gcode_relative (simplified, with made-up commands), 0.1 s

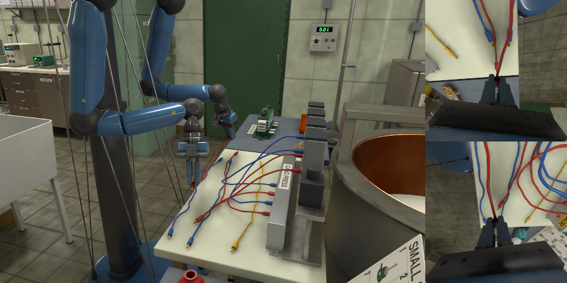R 319 -176 118, 13 -36 -93, 96 27 3, 11. L 313 281 105, 18 33 -93, -93 37 -4, 11. Base. Camera 646 -945 584, -30 88 -37, 95 32 0

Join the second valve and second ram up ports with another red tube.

T1 G91 G1 X10.7 Y16.4 Z7.2 A0.2 B-0.4 C4.2 S0.2
T2 G91 G1 X8.9 Y-4.2 Z1.5 A-0.4 B-0.3 C-3.6 S0.1
